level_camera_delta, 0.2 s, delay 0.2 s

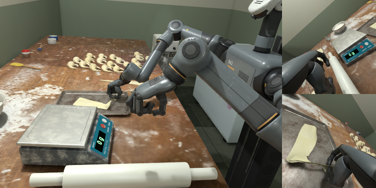R -114 576 1100, 0 100 0, -81 0 58, 0, tips 16 35 108, 24 49 109, 6 45 63, -14 43 57. L 39 329 532, 0 100 0, 99 0 11, 20, tips 17 -21 108, 26 -71 109, 6 -44 75, -13 -40 66. Camera 590, 3 44 90, 100 -7 0

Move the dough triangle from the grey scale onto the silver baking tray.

R500497500500500500537t502475508i503535508m500498510r500497510 L500500500500500500501t500500500i500500500m500500500r500500500
